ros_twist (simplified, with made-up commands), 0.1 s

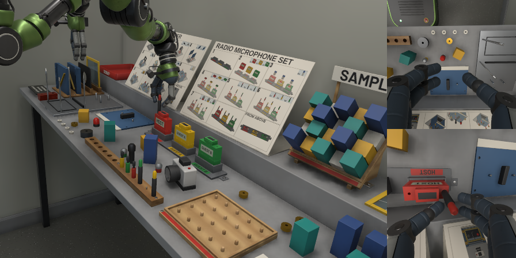R 549 172 137, -4 25 -97, -12 96 26, 20, tips 0 -20 145, 12 18 147, -12 18 147. L 327 402 272, 0 0 -100, 10 99 0, 32, tips 0 25 145, 12 -24 147, -12 -24 147. Base. Camera -111 -848 501, 59 73 -36, 79 -60 8

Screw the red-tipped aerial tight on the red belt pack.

right_twist: {linear: {x: -0.009, y: 0.012, z: 0.005}, angular: {x: -0.02, y: 0.00, z: 2.08}}
right_gripper: {position: 0.020}
right_thumb: {thumb_x: 0.000, thumb_y: 0.000, thumb_z: 0.000}
right_index: {index_x: 0.000, index_y: 0.000, index_z: 0.000}
right_middle: {middle_x: 0.000, middle_y: 0.000, middle_z: 0.000}
left_twist: {linear: {x: 0.000, y: 0.000, z: 0.000}, angular: {x: 0.00, y: 0.00, z: 0.00}}
left_gripper: {position: 0.032}
left_thumb: {thumb_x: 0.000, thumb_y: 0.000, thumb_z: 0.000}
left_index: {index_x: 0.000, index_y: 0.000, index_z: 0.000}
left_middle: {middle_x: 0.000, middle_y: 0.000, middle_z: 0.000}
cmd_vel: {linear: {x: 0.000, y: 0.000}, angular: {z: 0.00}}
